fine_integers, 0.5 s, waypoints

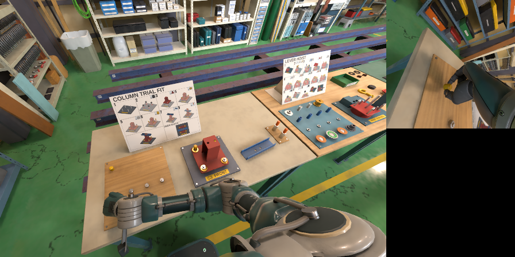R 369 184 895, 36 -13 -93, 34 94 0, 5, tips 15 32 124, 16 60 125, 7 44 65, -10 41 57, -22 41 52. Base. Head -20 49. Camera 126 -28 1557, 61 -22 -76, -34 -94 0
36899,18427,89532,4760,27162,-928,514,1549,3156,12371,1564,5968,12497,682,4372,6454,-984,4116,5740,-2163,4121,5184,0,0,0,-3492,8587

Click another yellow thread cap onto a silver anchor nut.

37722,9963,94204,4768,27163,-935,0,1637,4749,11882,1824,4381,11910,684,4473,6270,-980,4230,5595,-2143,4152,5090,0,-1,3,-3487,8588
